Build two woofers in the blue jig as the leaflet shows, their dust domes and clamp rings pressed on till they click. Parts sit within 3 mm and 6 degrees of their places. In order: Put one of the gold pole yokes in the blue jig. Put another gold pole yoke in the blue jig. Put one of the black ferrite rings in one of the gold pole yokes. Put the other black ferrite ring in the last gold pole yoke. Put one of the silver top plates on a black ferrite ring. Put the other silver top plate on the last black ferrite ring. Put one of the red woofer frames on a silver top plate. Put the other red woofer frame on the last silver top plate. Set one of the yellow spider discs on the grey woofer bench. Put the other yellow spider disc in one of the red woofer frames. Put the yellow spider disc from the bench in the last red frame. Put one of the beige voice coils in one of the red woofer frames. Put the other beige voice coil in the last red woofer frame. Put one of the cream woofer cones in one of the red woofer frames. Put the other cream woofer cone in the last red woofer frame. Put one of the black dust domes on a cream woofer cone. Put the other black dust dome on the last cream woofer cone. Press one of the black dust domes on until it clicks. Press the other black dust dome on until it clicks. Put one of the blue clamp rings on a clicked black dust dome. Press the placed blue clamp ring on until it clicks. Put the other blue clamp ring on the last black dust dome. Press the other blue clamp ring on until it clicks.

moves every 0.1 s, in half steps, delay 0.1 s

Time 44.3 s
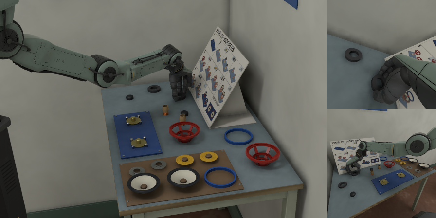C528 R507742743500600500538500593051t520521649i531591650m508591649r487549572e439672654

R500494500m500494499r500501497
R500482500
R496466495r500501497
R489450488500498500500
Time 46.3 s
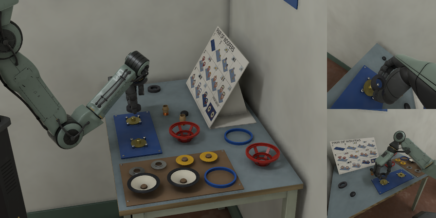C528 R460728690501600501483499599051t520521649i531591650m508591650r486552567e408710617

R498522499
R500510500
R500502500
hold
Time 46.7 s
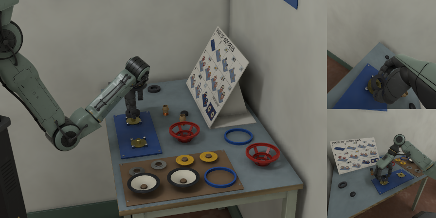C528 R460731690500600500483500598051t520521649i531591650m508591650r486552567e407711616

hold
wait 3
R500512500
R499524502
R499522502t502513498
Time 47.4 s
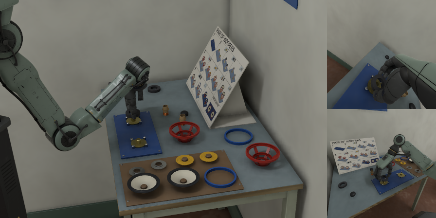C528 R460733690500600500483500598051t520521649i531591650m508591650r486552567e406711616

R500516500
R500514500
R500514500
R500512500
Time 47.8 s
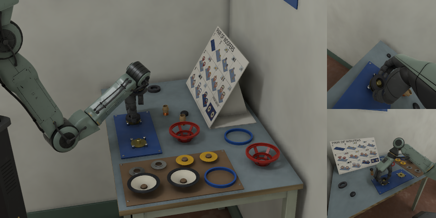C528 R460737690500600500483500598051t520521649i531591650m508591650r486552567e405712615

R500512500
hold
R498502499
hold
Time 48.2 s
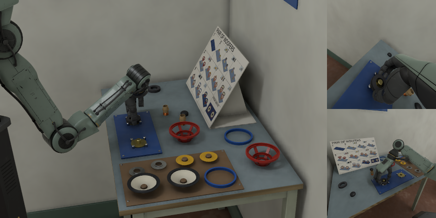C528 R460739690500600500483500598051t520521649i531591650m508591650r486552567e404712615

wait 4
Rt500507499i500496499m500497499
Rt499500500i500499500m500499500
Rt500499500i500501500m500501500
Rm500501500
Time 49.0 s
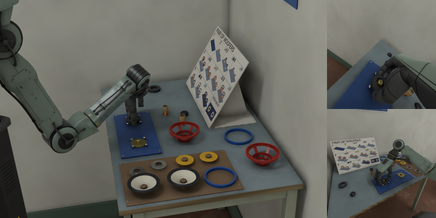C528 R460739690500600500483500598053t520519649i531591650m508591650r486552567e404712615

Rt501500500i500502500m500502500
Rt500499500
Rt500495500i500505500m500505500r500500501
Rr500498506
Rt499497500r500497508
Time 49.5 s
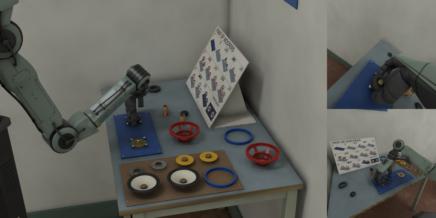C528 R460739690500600500483500598062t520515649i531596650m509597650r487551569e404712615

Rr500497508
Rr500499506
Rr500500504
Rr500500503
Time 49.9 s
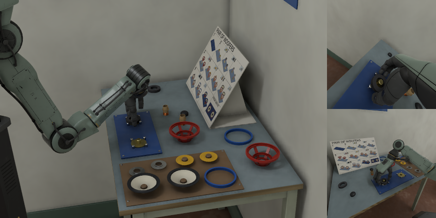C528 R460739690500600500483500598064t519514649i531597650m509598650r487548578e404712615

hold
hold
R500482500t500499500i500502500m500502500
R502462501
R506450513500504500500
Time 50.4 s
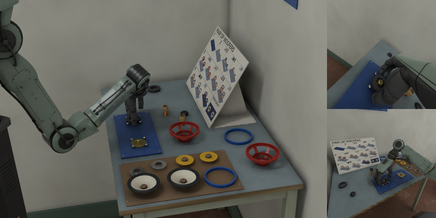C528 R460735690500600500483500598066t519514649i531598650m509599650r487548580e406711616

R508448532500510500500
R513468557498520499500
R520492575498530499500
R522502586500534500500
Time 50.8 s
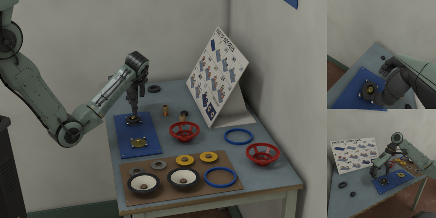C528 R462728699500600499494501600067t519513649i531599650m509599650r487548580e409708623

R524502590503534499500
R524504590501534498500
R523504592501534498500
R525502593502534497500
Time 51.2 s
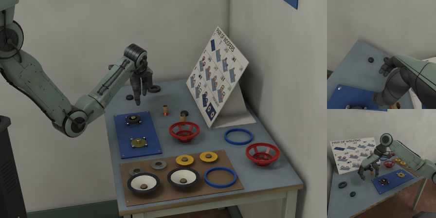C528 R468729721499600499523501597067t519513649i531599650m509599650r487548580e412704633

R523504592502534497500
R523504592501536498500
R523502592501536498500
R523502592502534497500
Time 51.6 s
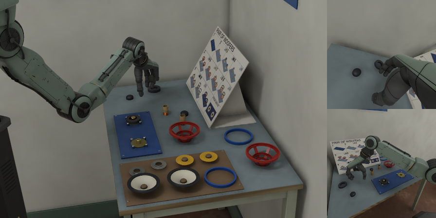C528 R474729742499600498548502588067t519513649i531599650m509599650r487548580e415695647

R524504590502534497500
R523504582501532498500
R519504573501530498500
R514516552502520497500
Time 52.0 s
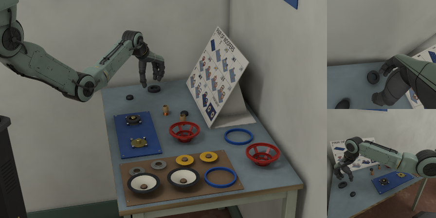C528 R478730758499600498566502575067t519513649i531599650m509599650r487548580e417682662

R506530528502508497500
R502532508
R502522501
R501512498
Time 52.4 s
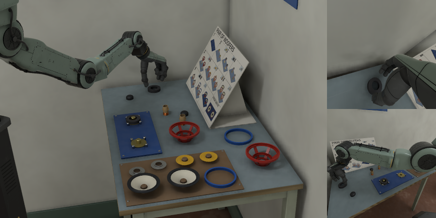C528 R479736764500600499570501571067t519513649i531599650m509599650r487548580e418678665

hold
hold
R500500500
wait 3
R500512500500506500500
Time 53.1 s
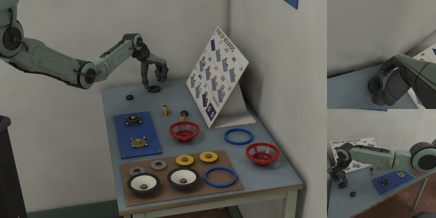C528 R479736764500600499570500571067t519513649i531599650m509599650r487548580e418679665

R502524501500512500500
R500528500
R500522500
R500512500
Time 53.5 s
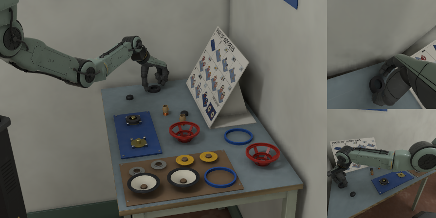C528 R480741764500600499574500567067t519513649i531599650m509599650r487548580e417678666

R500502500
hold
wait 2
Rt500504500i500496500m500497500
R500500500t500506500i500495500m500495500
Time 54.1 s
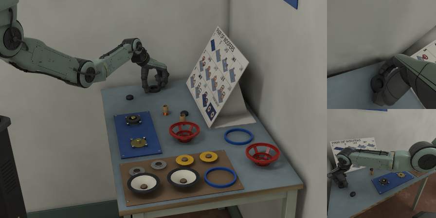C528 R480742764500600499574500567067t519513649i531599650m509599650r487548580e417678666

Ri500495500
Rt500504500i500495500m500495500
Rt500499500i500495500m500495500
Ri500495500m500495500
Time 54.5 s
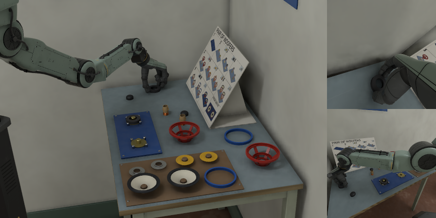C528 R480742764500600499574500567054t519518649i531591650m509592650r487548580e417678666

Ri499500500m500495500
Ri500501500m500495500
Rt500503500i500499500m499500500
Rt500508499i500495499m500498499r500500498
Rt501513498i499493499m500496498r500500496
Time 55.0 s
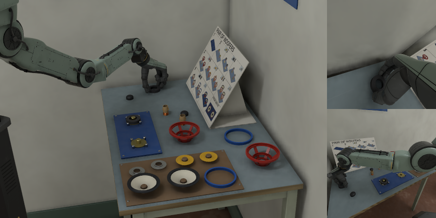C528 R480742764500600499574500567053t519517649i531589650m508589650r487548579e417678666

Rt501513498i499494499m500494498
Rt501513499i499493500m500493499r500500496
Ri499493499r500500497
Rr500500497
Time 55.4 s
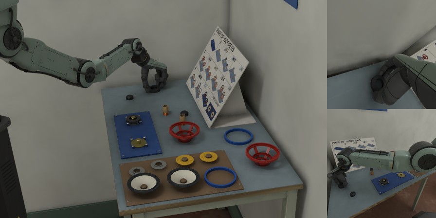C528 R480742764500600499574500567051t519519648i531588650m508589650r487548575e417678666

Rr500501497
hold
R500494500r500501497
R500484500
